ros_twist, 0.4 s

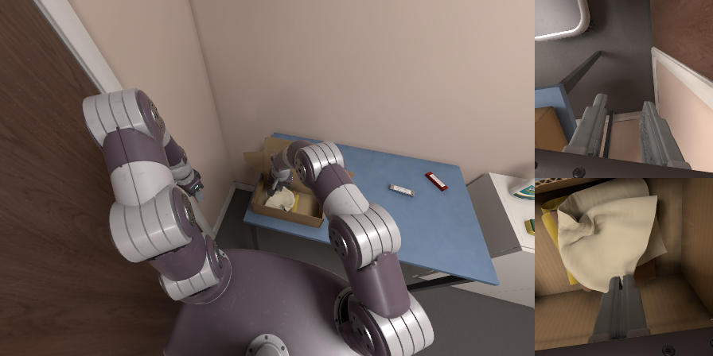R 490 81 904, 13 0 -99, 1 100 0, 2. L 316 376 1001, 1 0 -100, 34 94 0, 37. Base. Camera 13 20 1676, 55 14 -82, 24 -97 0

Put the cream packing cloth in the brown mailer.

right_twist: {linear: {x: -0.010, y: -0.001, z: 0.030}, angular: {x: 0.00, y: 0.00, z: 0.00}}
right_gripper: {position: 0.004}
left_twist: {linear: {x: 0.000, y: 0.000, z: 0.000}, angular: {x: 0.00, y: 0.00, z: 0.00}}
left_gripper: {position: 0.037}
cmd_vel: {linear: {x: 0.000, y: 0.000}, angular: {z: 0.000}}
